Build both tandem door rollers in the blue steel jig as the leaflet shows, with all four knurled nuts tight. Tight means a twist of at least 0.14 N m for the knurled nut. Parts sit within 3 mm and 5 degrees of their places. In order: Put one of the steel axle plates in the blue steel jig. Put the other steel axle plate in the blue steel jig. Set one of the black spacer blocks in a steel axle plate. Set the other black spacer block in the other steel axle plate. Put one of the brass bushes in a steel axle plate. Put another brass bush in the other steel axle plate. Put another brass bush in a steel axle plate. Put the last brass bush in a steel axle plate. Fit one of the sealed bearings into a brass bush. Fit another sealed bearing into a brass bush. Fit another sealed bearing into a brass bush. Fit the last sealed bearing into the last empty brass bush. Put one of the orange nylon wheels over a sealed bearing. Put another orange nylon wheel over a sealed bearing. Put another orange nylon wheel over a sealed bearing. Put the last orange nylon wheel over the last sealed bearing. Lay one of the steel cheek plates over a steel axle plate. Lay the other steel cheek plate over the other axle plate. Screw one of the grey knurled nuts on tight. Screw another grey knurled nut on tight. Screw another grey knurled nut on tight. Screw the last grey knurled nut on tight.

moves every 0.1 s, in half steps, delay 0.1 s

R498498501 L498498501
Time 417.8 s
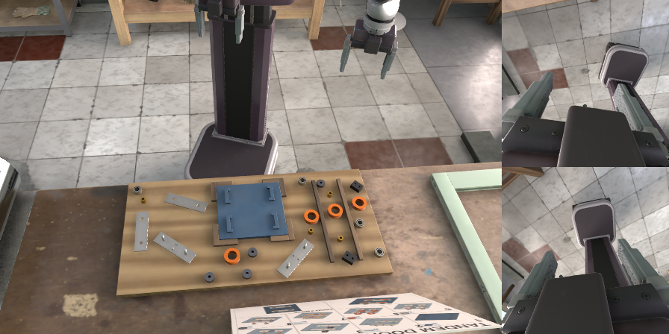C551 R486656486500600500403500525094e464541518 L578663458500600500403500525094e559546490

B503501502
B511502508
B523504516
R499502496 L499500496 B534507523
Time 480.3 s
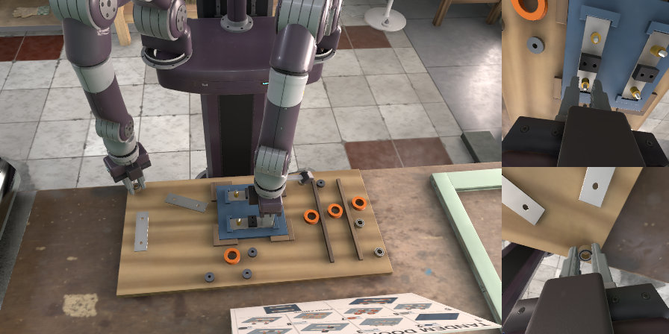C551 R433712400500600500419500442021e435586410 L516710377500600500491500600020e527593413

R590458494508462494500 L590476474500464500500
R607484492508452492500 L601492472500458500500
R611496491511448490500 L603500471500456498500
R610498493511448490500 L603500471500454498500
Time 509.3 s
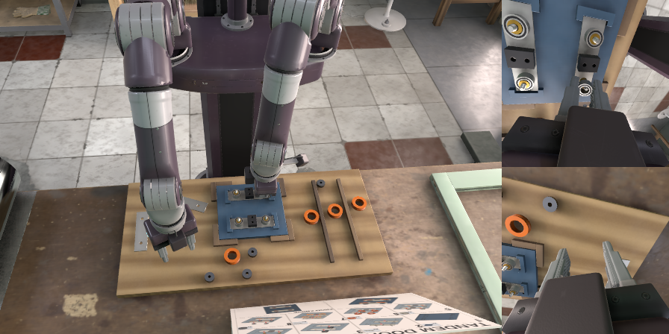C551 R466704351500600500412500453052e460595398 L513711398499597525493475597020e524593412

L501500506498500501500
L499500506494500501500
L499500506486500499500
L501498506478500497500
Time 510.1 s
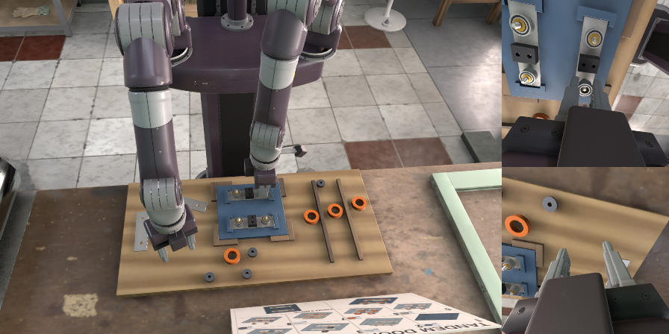C551 R466704351500600500412500453052e460595398 L513712399500600502492498600020e522588417

L499508504
L499510504
L501512504
L501508504
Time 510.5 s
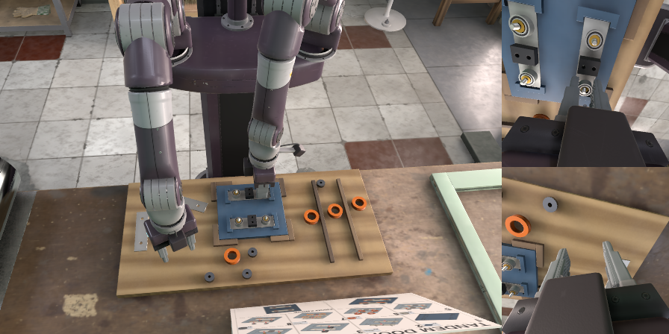C551 R466704351500600500412500453052e460595398 L513714398500600500492500600020e521589417

hold
hold
L501500502500500500510
hold
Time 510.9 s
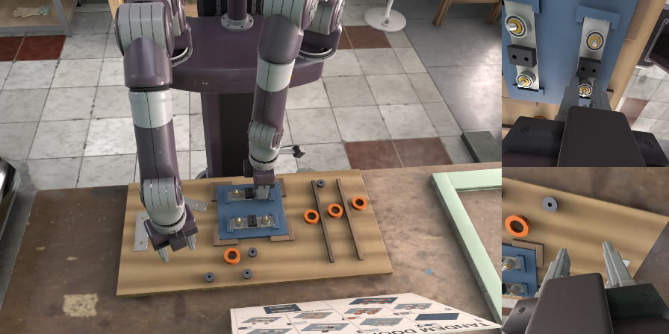C551 R466704351500600500412500453052e460595398 L513715399500600500492500600020e521590417

hold
L500498502
L500492502
L500472502
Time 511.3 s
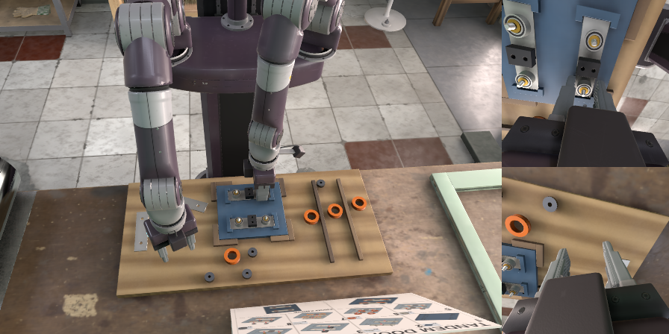C551 R466704351500600500412500453052e460595398 L513715399500600500492500600030e521591417

L510456500
L537452498500504500500
L566460497500510500522
L588478494500514500500
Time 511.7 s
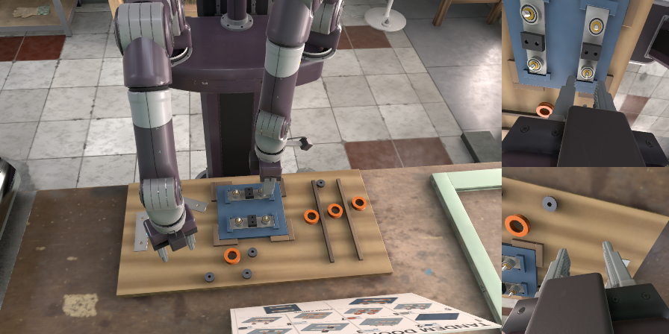C551 R466704351501600500412500453052e460595398 L518706398500600500495500600030e525584420

L598494492500516500500
L600498493500516498500
L600500493500516498500
L600500493500518498500
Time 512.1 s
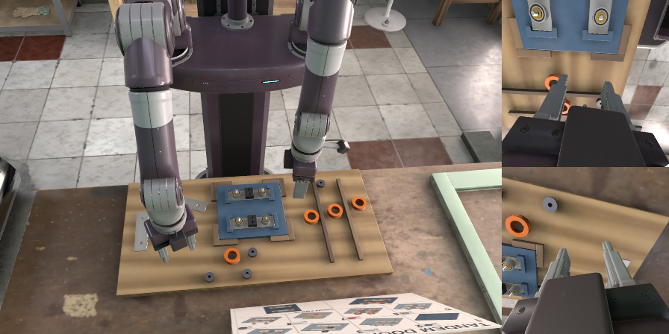C551 R466704351500600500412500453052e460595398 L539704396500600500506500600052e539581418

L602500493500518498500
L602506493500518498500
L598516492499516498500
L594530493499516498500
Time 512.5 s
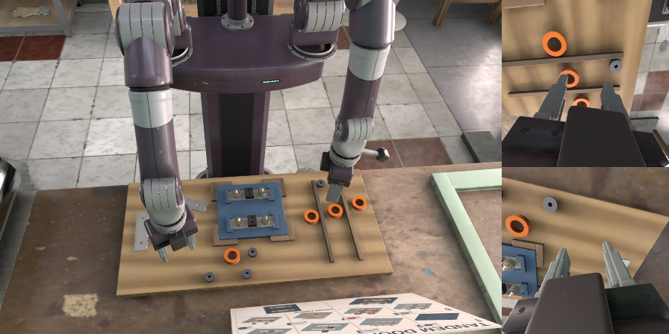C551 R466704351500600500412500453052e460595398 L560706394499600500520500598052e555582417

L584538493500516498500
L563536496500512498500
L541528499499508498500
L518514500
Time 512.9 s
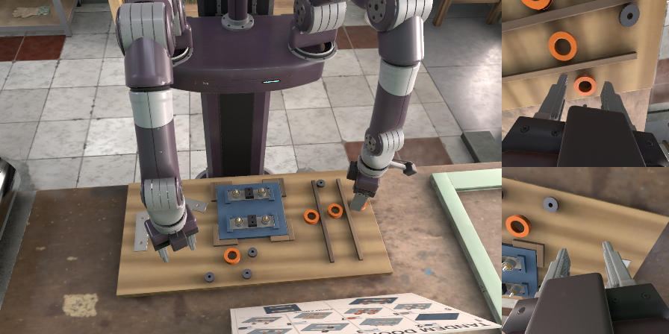C551 R466704351500600500412500453052e460595398 L576713392499600500529500596052e568589415

hold
L500498502
hold
L500502502500500500500
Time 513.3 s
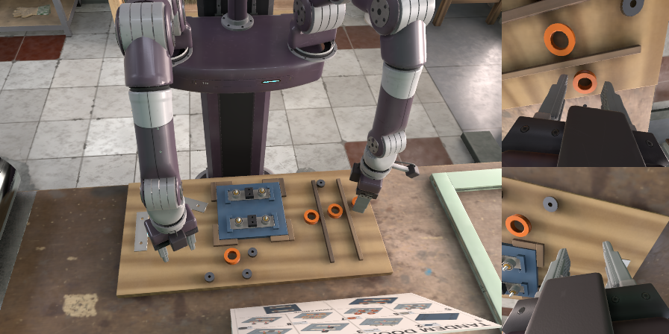C551 R466704351500600500412500453052e460595398 L577714392500600500530500595052e570591415

L500514502
L500522502
L500514502
L500504502
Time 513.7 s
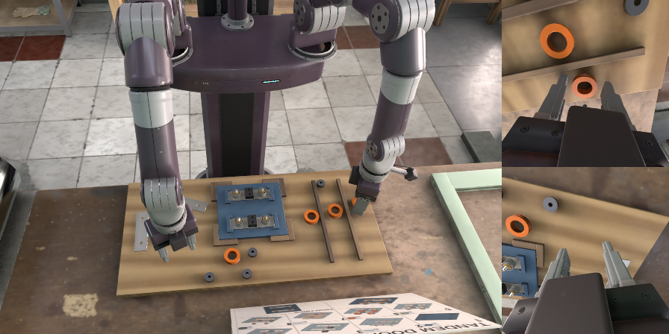C551 R466704351500600500412500453052e460595398 L578718392500600500530500595052e570594414

hold
hold
L500498502500500500460
L500498500500500500460
L500498500500500500460
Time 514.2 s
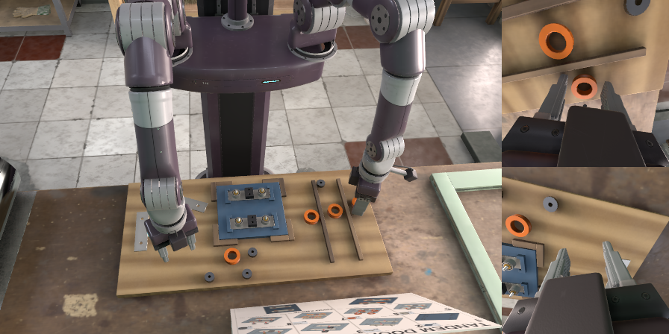C551 R466704351500600500412500453052e460595398 L578718392500600500530500595041e570594413

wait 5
L498498501
hold
hold
L497476503
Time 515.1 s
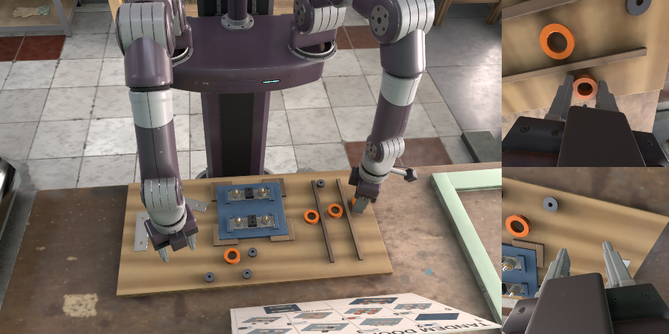C551 R466704351500600500412500453052e460595398 L578718392500600500530500595036e570594413

L495450503
L481430504502498499500e472450532
L460424505506492499500e458446531
L430448508511488498500
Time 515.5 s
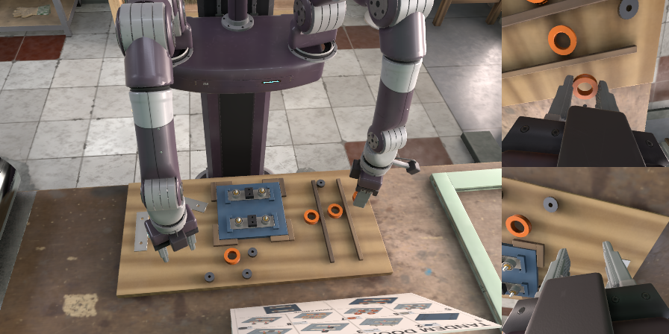C551 R466704351500600500412500453052e460596398 L576709392500600500530500595036e567587417

L406478507513484497500
L395496509513482497500
L395498510513480499500
L394498512514480501500
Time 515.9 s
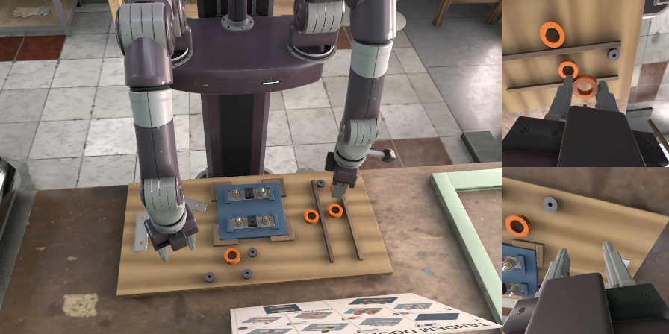C551 R466704351500600500412500453052e460596398 L558702394503600508519491598036e553582418

L392498512514482501500
L393500510514482501500
L395500510514480503500
L399500509514480503500
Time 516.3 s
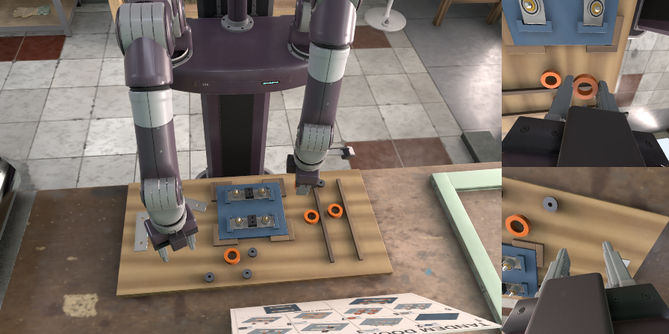C551 R466704351500600500412500453052e460596398 L535702396502598519504481598036e538583416

L407502509512484503500
L431512506508488502500
L456526504503494503500
L479534503
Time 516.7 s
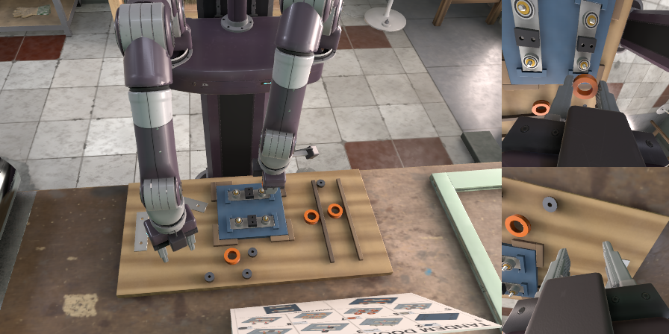C551 R466704351500600500412500453052e460596398 L516703398499596527493473596036e527587415

L493536503
L500524502
L501508502500498500500
hold
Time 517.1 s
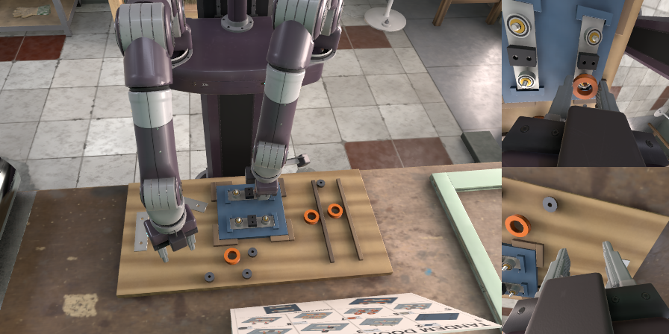C551 R466704351500600500412500453052e460596398 L513710398498596527493473596036e525593412

L501498502500500500500
hold
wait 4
L501500502
hold
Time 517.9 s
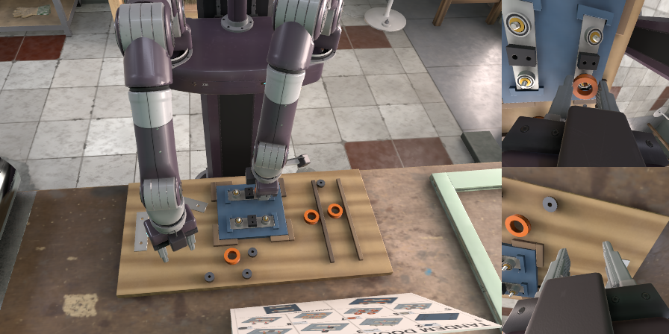C551 R466704351500600500412500453052e460596398 L513710398498596527492472596036e525593412

hold
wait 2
L501502502
L501506502
L500506500
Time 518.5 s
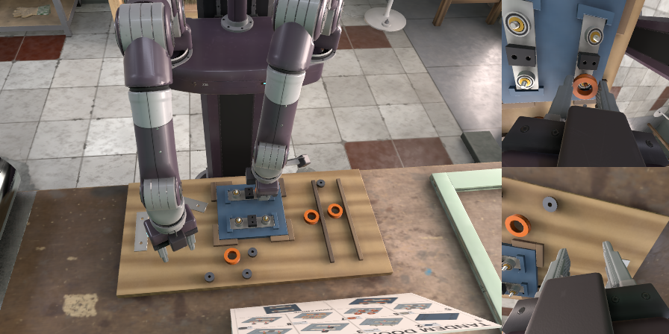C551 R466704351500600500412500453052e460596398 L513711398498596528492472596036e525593412

L500504502
L503502505
L503500507
L499498506496500501500
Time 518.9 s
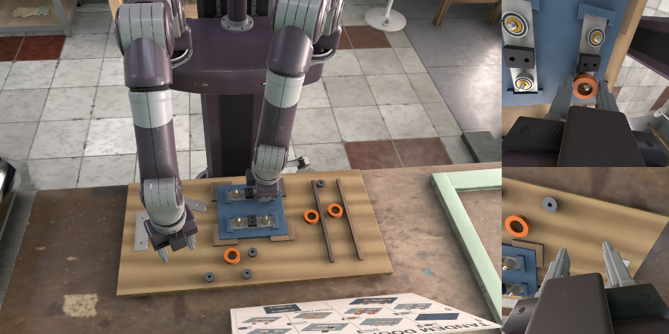C551 R466704351500600500412500453052e460596398 L514712398498596528492472596036e525594412

L497498505488500499500
L501498504478500497500
L503500505472500498500
L501500504468500497500
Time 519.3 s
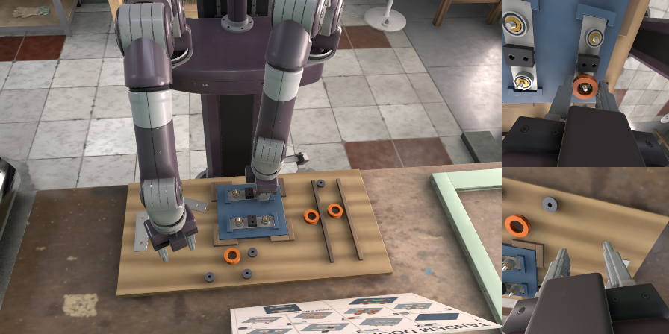C551 R466704351500600500412500453052e460596398 L513712398498598518492482598036e524592414

L499500504474500498500
L497502503486500499500
L500506502
L501510502
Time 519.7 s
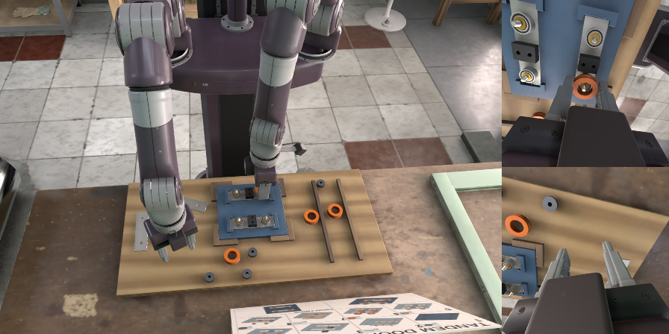C551 R466704351500600500412500453052e460596398 L513712399500600500492500600036e522589419

L501510502
L501506502
hold
hold
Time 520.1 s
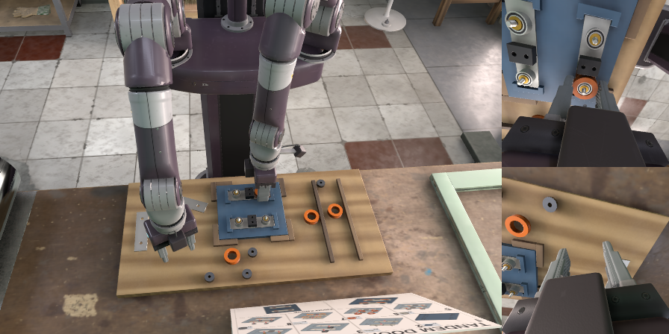C551 R466704351500600500412500453052e460596398 L513715399500600500491500600036e522590418

L500498502500500500510
hold
hold
hold
hold
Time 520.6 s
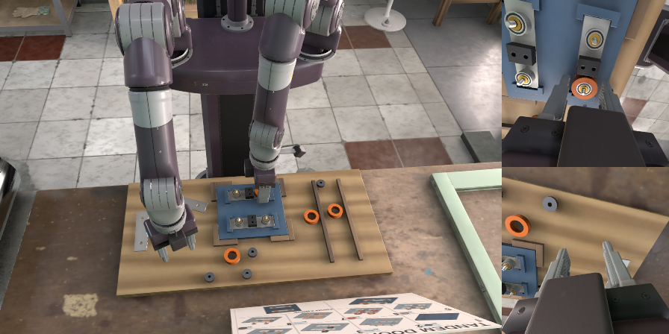C551 R466704351500600500412500453052e460596398 L513715399500600500491500600046e522591418

L502480500
L504458501
L527452490
L558458472500500500506
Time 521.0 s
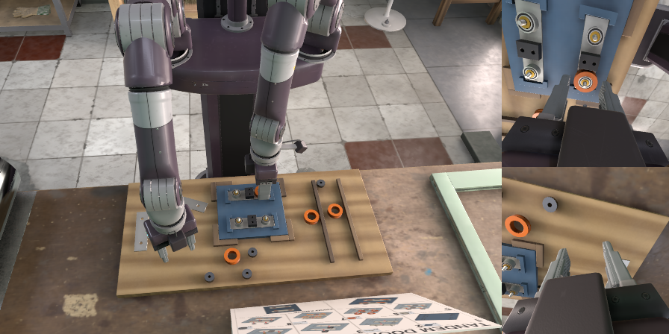C551 R466704351500600500412500453052e460596398 L514709398500600500492500600046e523587420

L581476459
L591496453
L591518453
L586534456
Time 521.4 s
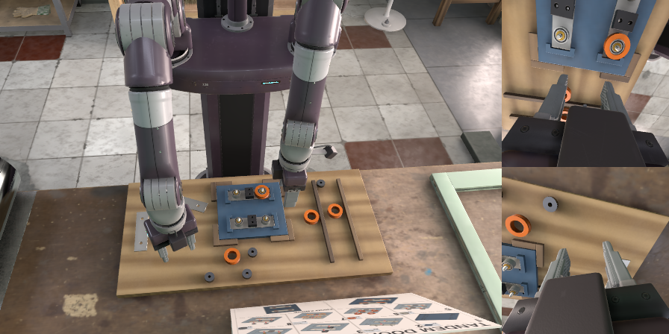C551 R466704351500600500412500453052e460596398 L531705389499600500492500600052e535584418

L569540467
L548538480
L525526491
hold
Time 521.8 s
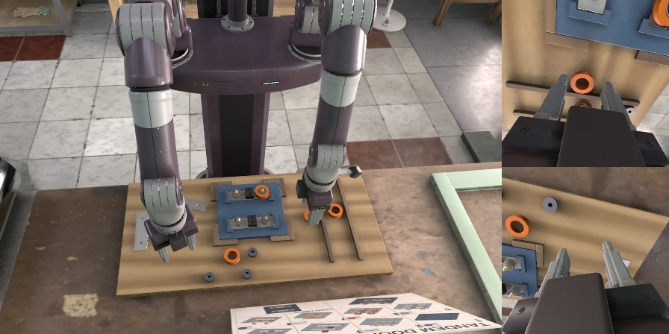C551 R466704351500600500412500453052e460596398 L544714382499600500492499600052e545592411

hold
hold
L502512500
L502522499
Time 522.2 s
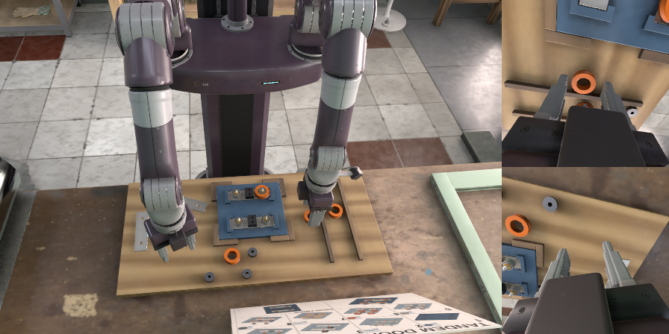C551 R466704351500600500412500453052e460596398 L544714382500600500492500600052e545593410

L502518499
hold
L500500502
L500498502500500500460
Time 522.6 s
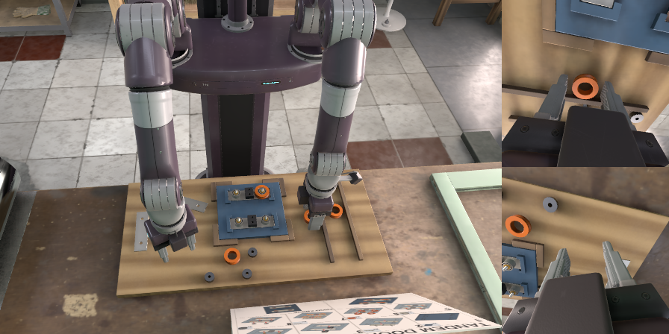C551 R466704351500600500412500453052e460596398 L545718382500600500492500600052e546596409

L500498502500500500460
L500498502500500500460
hold
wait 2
L500476502
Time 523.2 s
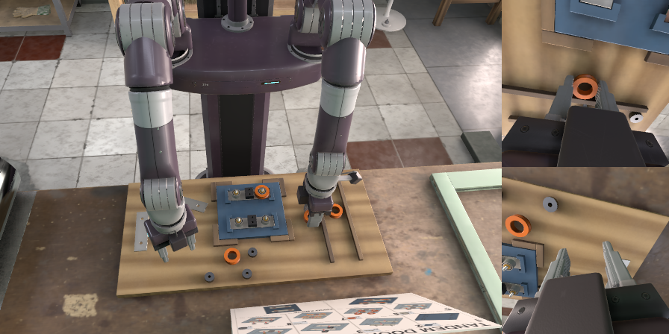C551 R466704351500600500412500453052e460596398 L545718382500600500492500600036e546596409

L498452501
L484432500506500499500
L462426495512500501500
L432448490520500503500
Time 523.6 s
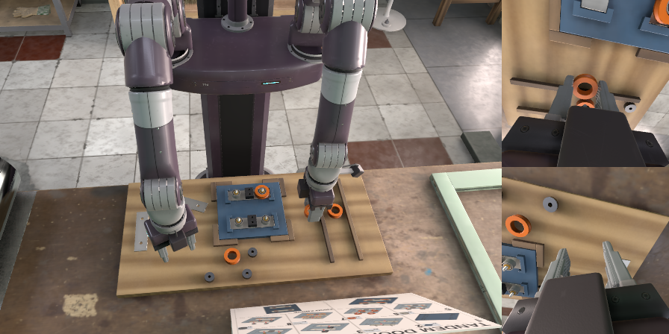C551 R466704351500600500412500453052e460596398 L543709381500600501492499600036e545589412

L411478487526500502500
L403496484528500502500
L407502485526500504500
L430514490518500504500
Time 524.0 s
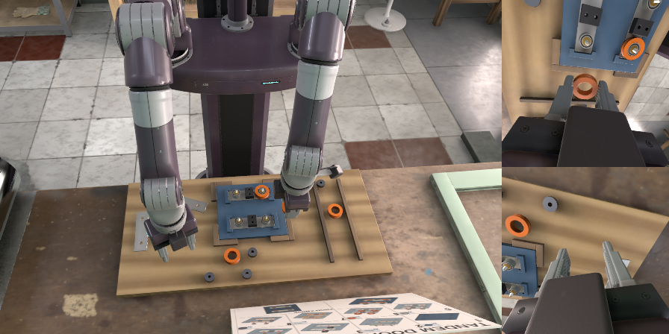C551 R466704351500600500412500453052e460596398 L526702379500598518492482598036e535591410

L456526496510500502500
L479534501
L493536503
L500524502
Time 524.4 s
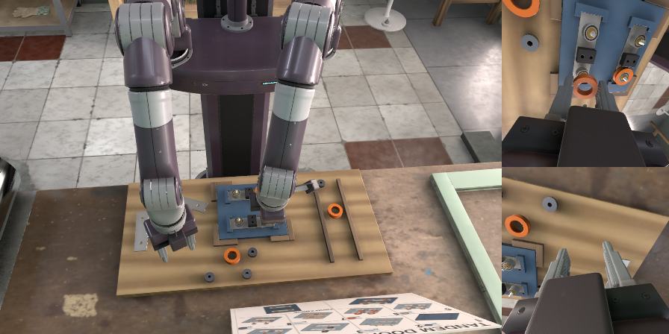C551 R466704351500600500412500453052e460596398 L515707377499596527492473596036e529600406

hold
L501500502
hold
hold
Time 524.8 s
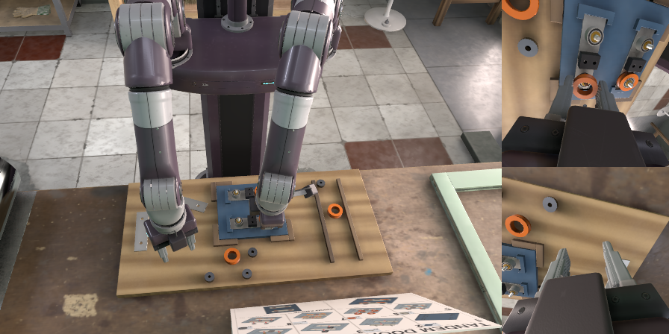C551 R466704351500600500412500453052e460596398 L515710377498596527492473596036e528602405

hold
L500500502
L500502502
L500504502
L500504502
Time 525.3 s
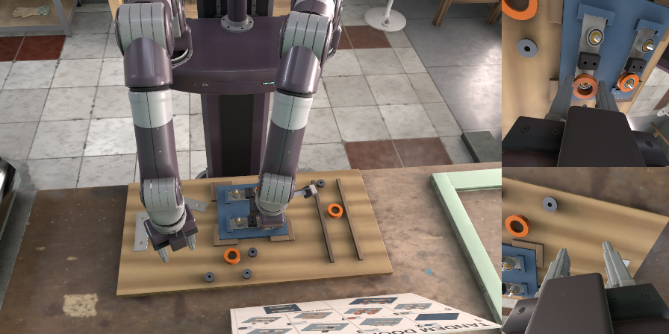C551 R466704351500600500412500453052e460596398 L515711377498596527492473596036e528602405

L500504502
L503502505
L503500507
L499498506498500501500
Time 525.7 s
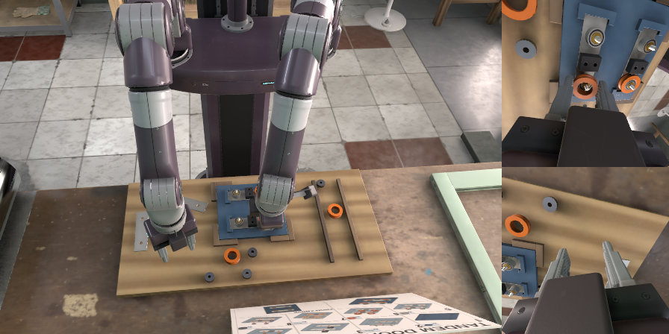C551 R466704351500600500412500453052e460596398 L515712377498596527492473596036e528603405

L497498505490500500500
L501498506478500499500
L503500507470500497500
L501498504468500497500
